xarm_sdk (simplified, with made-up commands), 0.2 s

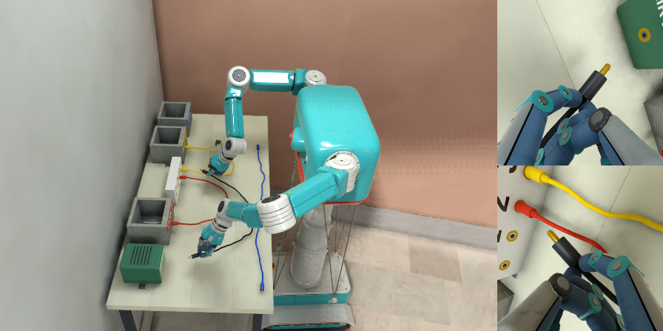R 484 -80 88, 51 -18 -84, -74 42 -53, 0, tips 0 24 80, 8 0 123, 0 -6 96, -8 0 123. L 510 338 87, 49 20 -85, 79 32 53, 0, tips 0 -23 79, 7 0 122, 0 6 96, -8 0 122. Base. Camera 427 1278 1373, -6 -74 -67, -100 5 3
right.set_servo_cartesian([484.0, -79.7, 88.0, -147.7, 4.8, -116.5])
right.set_gripper_position(0)
right.move_thumb(0.0, 23.6, 79.6)
right.move_index(8.1, 0.0, 122.6)
right.move_middle(0.0, -5.9, 96.1)
right.move_ring(-7.6, 0.0, 122.6)
left.set_servo_cartesian([509.8, 338.3, 86.7, 148.0, 0.0, 111.8])
left.set_gripper_position(0)
left.move_thumb(0.0, -23.1, 79.5)
left.move_index(7.2, 0.0, 122.1)
left.move_middle(0.0, 6.2, 96.0)
left.move_ring(-7.7, 0.0, 122.4)
base.move(0.0, 0.0, 0.0)

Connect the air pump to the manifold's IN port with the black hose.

right.set_servo_cartesian([494.6, -36.7, 83.5, -148.0, 5.9, -107.5])
right.move_thumb(0.0, 23.7, 85.3)
right.move_index(-5.2, 0.0, 114.9)
right.move_middle(0.0, -13.8, 83.5)
right.move_ring(6.2, 0.0, 114.4)
left.set_servo_cartesian([528.0, 351.2, 79.2, 148.0, 0.0, 103.3])
left.move_thumb(0.0, -23.2, 85.0)
left.move_index(-6.6, 0.0, 113.8)
left.move_middle(0.0, 13.8, 82.9)
left.move_ring(6.5, 0.0, 114.0)
